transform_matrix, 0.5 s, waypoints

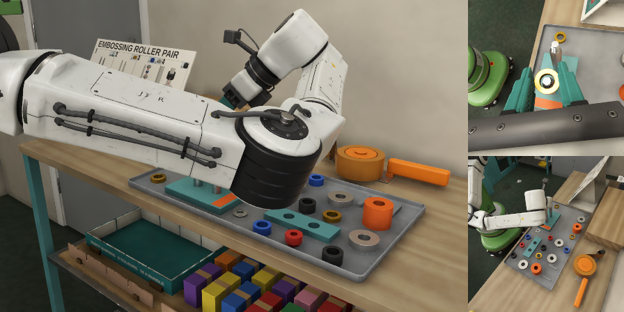R 759 84 181, -35 61 -71, 86 50 0, 35. Camera 248 -585 432, 60 71 -37, 76 -64 0
matrix: -0.357 0.864 -0.355 0.759 0.609 0.503 0.613 0.084 0.708 0.003 -0.706 0.181; gripper: 0.035

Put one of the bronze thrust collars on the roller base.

matrix: -0.357 0.864 -0.354 0.759 0.610 0.503 0.613 0.083 0.708 0.003 -0.707 0.100; gripper: 0.024
